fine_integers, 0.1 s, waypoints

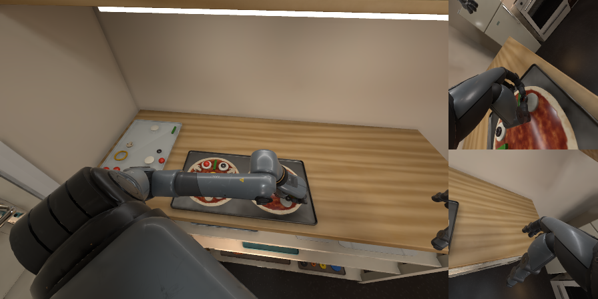R 488 -224 1094, 0 0 -100, 99 -12 0, 96, tips 17 -13 122, 29 106 123, 6 107 125, -18 107 121. L 471 43 889, 20 3 -98, -44 90 -6, 7, tips 17 -28 108, 25 -60 109, 6 -44 69, -13 -41 62. Base. Head 38 48. Camera 112 48 1451, 53 41 -74, 62 -79 0
48804,-22409,109362,-23504,-20776,6,9600,1684,-1270,12193,2906,10597,12349,560,10700,12461,-1797,10679,12108,47107,4287,88892,-6739,28595,-246,722,1709,-2845,10768,2517,-6041,10903,560,-4392,6895,-1331,-4132,6173,0,0,0,6632,8360

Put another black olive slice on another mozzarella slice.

48811,-22357,109371,-23346,-20966,-52,9600,1682,-1267,12195,2905,10593,12351,560,10697,12462,-1797,10676,12109,46877,4487,87858,-6890,28515,-143,532,1743,-3013,10705,2522,-5799,10804,560,-4388,7043,-1314,-4035,6256,-9,2,12,6506,8381
